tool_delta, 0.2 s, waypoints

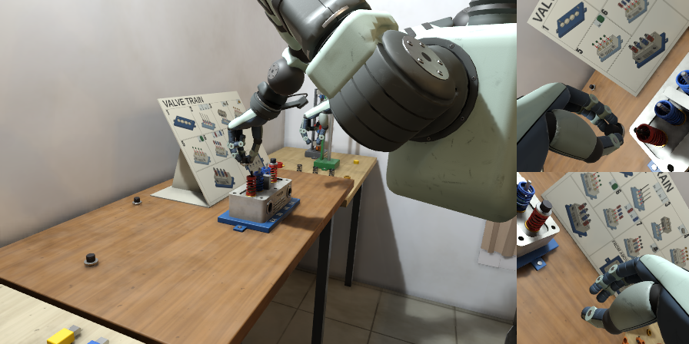R 159 194 1017, 0 100 0, -95 0 32, 15, tips 12 26 105, 20 53 105, 6 53 105, -9 34 55. L -23 193 795, 0 100 0, 85 0 -53, 10, tips 13 -28 104, 20 -49 105, 5 -51 105, -8 -35 51. Base. Camera 350, 1 27 96, 100 -3 0

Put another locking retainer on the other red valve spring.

R500500500500500500501t500500500i500500500m500500500r500500500 L516507506500500497496t500498499i500501500m500502499r500500500 B500500500
